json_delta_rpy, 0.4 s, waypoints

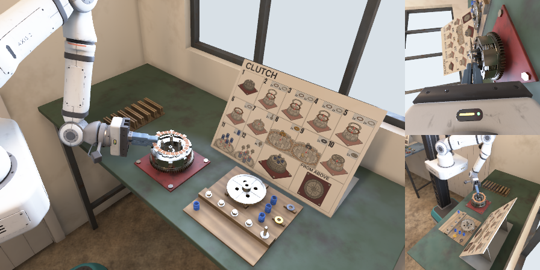R 478 13 92, 82 -54 -16, -14 9 -99, 2. Camera 188 -643 672, 45 64 -62, 82 -57 1

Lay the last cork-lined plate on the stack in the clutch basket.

{"arm": {"position": {"x": 0.0, "y": 0.3, "z": -12.6}, "rotation": {"roll": 0.1, "pitch": -0.1, "yaw": 0.0}, "grip": 0.08}}
